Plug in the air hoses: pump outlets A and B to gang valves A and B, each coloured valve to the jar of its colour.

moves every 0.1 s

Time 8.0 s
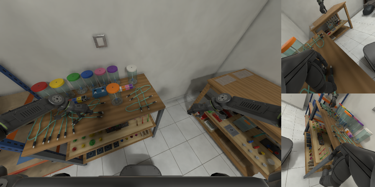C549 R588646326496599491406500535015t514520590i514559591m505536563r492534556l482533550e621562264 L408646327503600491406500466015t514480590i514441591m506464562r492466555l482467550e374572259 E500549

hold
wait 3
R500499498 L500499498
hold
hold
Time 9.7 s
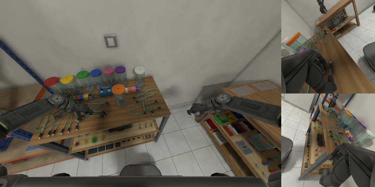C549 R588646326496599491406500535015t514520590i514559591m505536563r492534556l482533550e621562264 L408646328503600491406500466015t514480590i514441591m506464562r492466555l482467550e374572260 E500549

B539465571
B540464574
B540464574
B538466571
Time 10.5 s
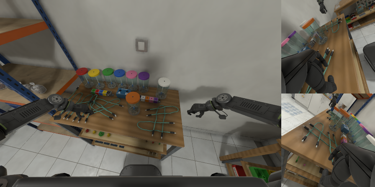C549 R587646326496599490406500535015t514520590i514559591m505536563r492534556l482533550e620561263 L407646327503600491406500466015t514480590i514441591m506464562r492466555l482467550e373572258 E500549

B513487524
B506494511
hold
hold
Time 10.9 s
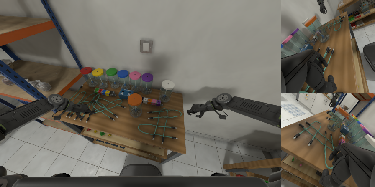C549 R587646325496599491406500535015t514520590i514559591m505536563r492534556l482533550e620561263 L407646326503600491406500466015t514480590i514441591m506464562r492466555l482467550e373572258 E500549

hold
hold
hold
hold
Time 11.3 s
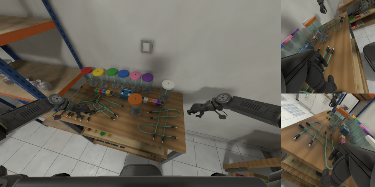C549 R588646326496599491406500535015t514520590i514559591m505536563r492534556l482533550e621562264 L408646327503600491406500466015t514480590i514441591m506464562r492466555l482467550e374572259 E500549

hold
L499499498
hold
hold
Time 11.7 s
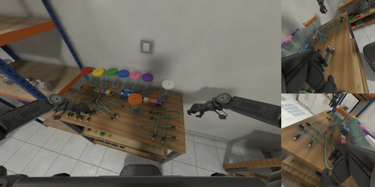C549 R588646326496599491406500535015t514520590i514559591m505536563r492534556l482533550e621562264 L407646327503600491406500466015t514480590i514441591m506464562r492466555l482467550e374572259 E500549

hold
R496500501499504501500 L512496498501501500500
R491501502498508503500 L524492496503503500500
R480504505497513505500 L541487493508508501500
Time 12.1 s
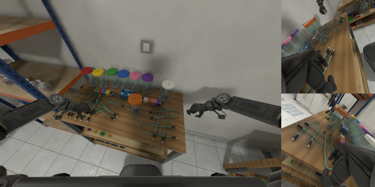C549 R586646326495599490408499539015t514520590i514559591m505536563r492534556l482533550e621562264 L411645327503600492406500467015t514480590i514441591m506464562r492466555l482467550e374572259 E500549

R471506509497517507500 L553484492511511501500
R462509512496519508500 L560482491513513500500
R456510514496520508500 L563481491513513500500
R453512514495520507500 L563481490513513500500
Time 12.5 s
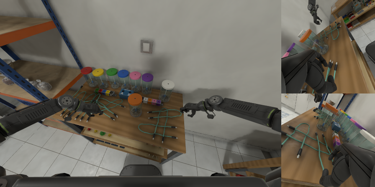C549 R574649331484598487418494557015t514520590i514559591m505536563r492534556l482533550e619564267 L430639325502600505402503481015t514480590i514441591m506464562r492466555l482467550e374571259 E500549

R452512515495520507500 L564481490513513500500
R451511515495520507500 L564481490513513500500e509508518
R451511515495520507500 L563480491513513500500e511509522
R450510515495521507500 L563481491513512500500e514511525
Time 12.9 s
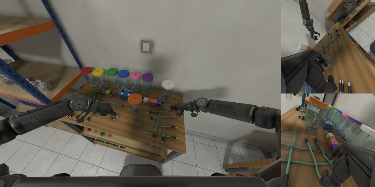C549 R558653336473595486435492575015t514520590i514559591m505536563r492534556l482533550e614568275 L452633322503598520400503497015t514480590i514441591m506464562r492466555l482467550e376574264 E500549

R450510514495521506500 L563481491513512499500
R452509514495521506500 L563481491512512499500
R454508514495520505500 L563481490512512499500
R457507513495520505500 L563481491513511500500
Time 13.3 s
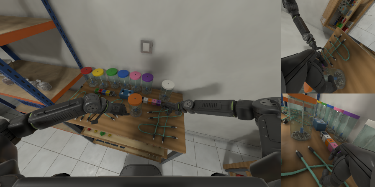C549 R542656341464592487453494588015t514520590i514559591m505536563r492534556l482533550e605568287 L471627320506594532401503510015t514480590i514441591m506464562r492466555l482467550e384579273 E500549

R461507512495520505500 L563481491513511500500
R469508509495519504500 L563481490513511500500
R477508507496516503500 L563480490513511500500
R485508504497513503500 L563480490513511500500
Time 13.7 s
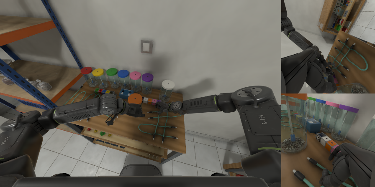C549 R530659345456589491475498597015t514520590i514559591m505536563r492534556l482533550e594566296 L493621317511589545403500523015t514480590i514441591m506464562r492466555l482467550e397586285 E500549

R491507502498510502500 L563481491513511500500
R496505500 L562481491514512500500
R499502499499503500500 L562481490514512500500
L562481490514512500500
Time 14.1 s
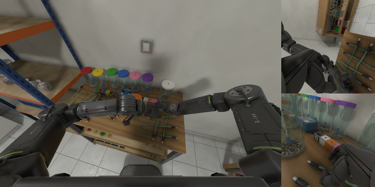C549 R526661346453588493486500599015t514520590i514559591m505536563r492534556l482533550e590567298 L517614314518580558407494537015t514480590i514441591m506464562r492466555l482467550e416589296 E500549

L561481490514512500500
L555483491514511500500
R499499499 L548485492513510500500
L538488494
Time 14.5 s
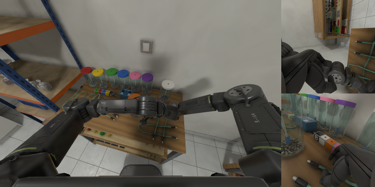C549 R526662346453588493486500599015t514520590i514559591m505536563r492534556l482533550e590567298 L537607312526570567413487548015t514480590i514441591m506464562r492466555l482467550e435588303 E500549

L529491495505504499500
L517494496
hold
L501498499500500500500
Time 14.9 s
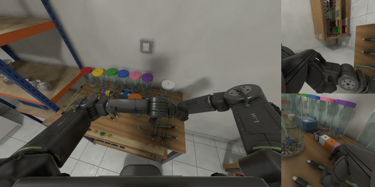C549 R526662346453588493486500599015t514520590i514559591m505536563r492534556l482533550e590567298 L545605311529567569415485550015t514480590i514441591m506464562r492466555l482467550e442587304 E500549

L499499499
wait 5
L498499498
hold
hold
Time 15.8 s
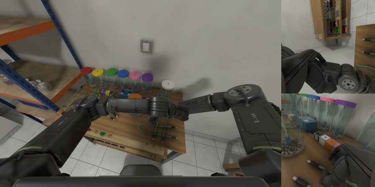C549 R526662346453588493486500599015t514520590i514559591m505536563r492534556l482533550e590567298 L545605311529567569415485550015t514480590i514441591m506464562r492466555l482467550e442587304 E500549

hold
L499500499
R498501499
R497503499
R496505499
R495506498500501499500e492503504
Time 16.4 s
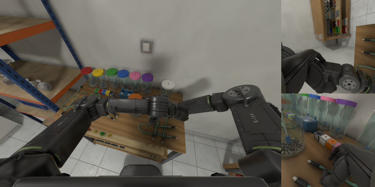C549 R526663346453588493486500599015t514520590i514559591m505536563r492534556l482533550e589568298 L545605311528567569415485550015t514480590i514441591m506464562r492466555l482467550e442587304 E500549

R495506498e492502504
R495505499e492503504
R496505499e493504503
R496505499501501499500e494505502
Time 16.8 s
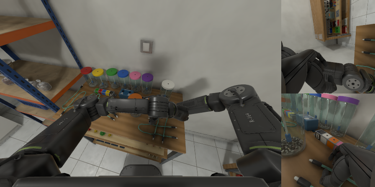C549 R524665346454588494487500599015t514520590i514559591m505536563r492534556l482533550e587569299 L545605311528567569415485550015t514480590i514441591m506464562r492466555l482467550e443587304 E500549

R495505498e494505502 L499499499
R495506498e493507502
R495506498
R496505499
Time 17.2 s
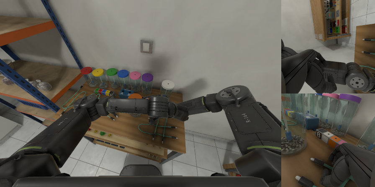C549 R523667346454589495488500599015t514520590i514559591m505536563r492534556l482533550e585571300 L545605311529567569415485550015t514480590i514441591m506464562r492466555l482467550e442587304 E500549

R498504499
R499504499
R499504499
R499504499
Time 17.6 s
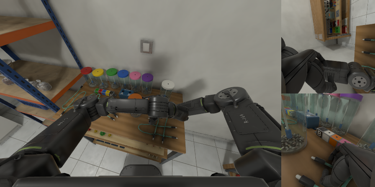C549 R523669346454589495488500599015t514520590i514559591m505536563r492534556l482533550e585572300 L545605311528567569415485550015t514480590i514441591m506464562r492466555l482467550e442587304 E500549

R499503499
R499499499
hold
hold
